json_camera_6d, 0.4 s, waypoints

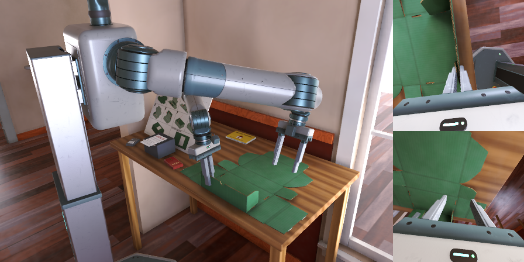R 343 134 1202, -22 96 17, 71 28 -65, 75. L 53 200 1231, 16 94 29, -74 31 -60, 10. Base. Camera 729, -4 -91 -41
{"right": {"position": [0.343, 0.134, 1.202], "rotation": [0.672, 0.026, 0.740, 0.706, 0.280, -0.651], "gripper": 0.075}, "left": {"position": [0.053, 0.200, 1.231], "rotation": [0.653, 0.120, -0.748, -0.741, 0.307, -0.597], "gripper": 0.010}, "base": [0.000, 0.000, 0.000]}

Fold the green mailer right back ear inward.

{"right": {"position": [0.334, 0.198, 1.218], "rotation": [0.698, 0.085, 0.711, 0.668, 0.281, -0.689], "gripper": 0.075}, "left": {"position": [0.053, 0.200, 1.231], "rotation": [0.652, 0.119, -0.749, -0.741, 0.305, -0.598], "gripper": 0.000}, "base": [0.000, 0.000, 0.000]}
